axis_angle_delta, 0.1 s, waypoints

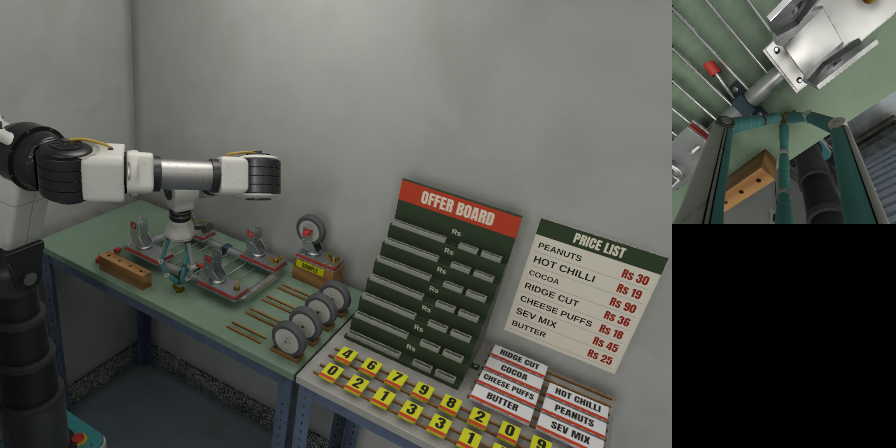R 405 -145 38, 0 0 -100, -94 -35 0, 7, tips 0 -11 199, 8 4 199, -8 5 199. Base. Camera -636 -1120 981, 81 39 -45, 49 -86 13

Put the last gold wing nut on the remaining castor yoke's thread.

position: -0.3 -0.2 0.0; rotation: -0.66 0.74 -0.09 0.1; gripper: 2.6; thumb: 0.0 -0.7 0.1; index: 0.9 0.5 0.2; middle: -0.9 0.5 0.1
base: 0.0 0.0 0.0
